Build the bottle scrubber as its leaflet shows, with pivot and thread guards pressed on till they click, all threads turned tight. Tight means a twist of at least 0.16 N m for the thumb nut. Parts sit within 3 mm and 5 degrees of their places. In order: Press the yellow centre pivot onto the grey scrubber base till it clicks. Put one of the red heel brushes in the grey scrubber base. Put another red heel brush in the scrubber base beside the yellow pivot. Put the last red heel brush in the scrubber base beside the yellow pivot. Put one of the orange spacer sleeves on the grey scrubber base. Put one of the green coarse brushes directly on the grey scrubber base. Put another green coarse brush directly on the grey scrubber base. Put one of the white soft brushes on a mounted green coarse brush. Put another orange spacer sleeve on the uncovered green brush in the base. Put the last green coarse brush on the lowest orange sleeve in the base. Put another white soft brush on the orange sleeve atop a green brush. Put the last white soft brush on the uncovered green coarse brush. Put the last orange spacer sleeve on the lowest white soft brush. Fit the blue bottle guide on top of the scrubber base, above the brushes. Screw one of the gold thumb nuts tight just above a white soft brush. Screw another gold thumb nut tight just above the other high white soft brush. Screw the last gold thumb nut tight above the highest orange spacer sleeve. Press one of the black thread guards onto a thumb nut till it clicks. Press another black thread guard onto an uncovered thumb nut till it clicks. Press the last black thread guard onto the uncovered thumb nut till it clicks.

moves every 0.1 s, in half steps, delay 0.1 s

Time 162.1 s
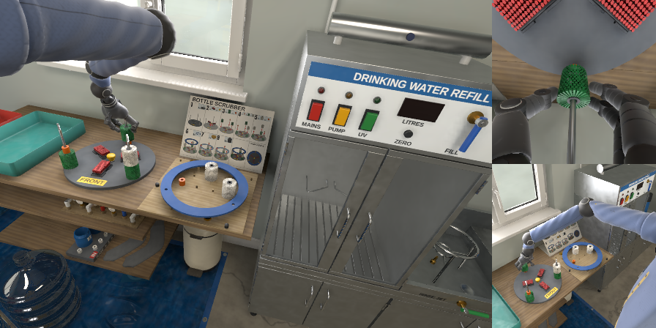C534 R372658544508589546402499519054t500460676i515537678m485537678e441531444

Ri500506500
hold
Rt500499500
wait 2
R498478489
R496454481
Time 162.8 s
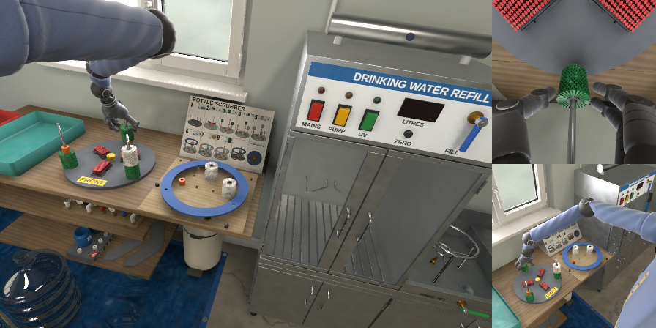C534 R373657544508589546402499519064t500456676i515543678m485542677e442530443

R495428475t500504500i500497500m500498500e524452500
R495412472t500501500i500500501m500500501
R493398481t500503500i500498500m500498500
R500400490t500499500i500500501m500500501e520440499
R521410487i500499500
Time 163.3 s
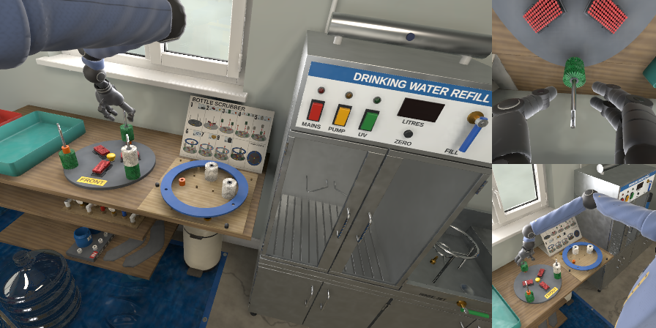C534 R372634538507588547402498518061t500458676i515542678m485541678e450516443

R545424480t500499500
R570458468
R587490460e583486467
R594514457e585496461
R591524458e583506460
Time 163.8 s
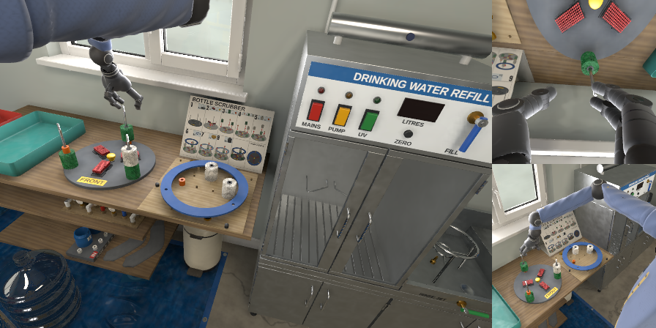C534 R389622531507588546402499519062t500457676i515541678m485542679e470508434

R590530457e580510457
R590530460e576510452
R590528460501500498500
R590530457
R590532457
